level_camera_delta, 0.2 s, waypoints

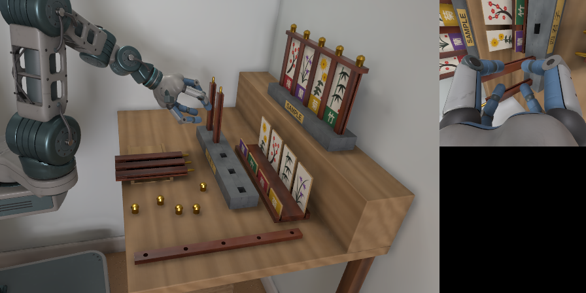R -23 430 956, 79 57 23, -58 57 58, 50, tips 0 -34 157, 35 0 157, 0 35 157, -35 0 157. Base. Camera 595, 5 50 86, 100 -9 0

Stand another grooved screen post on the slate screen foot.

R488512491494500519501i500500500m500500500r500500500 B500500500
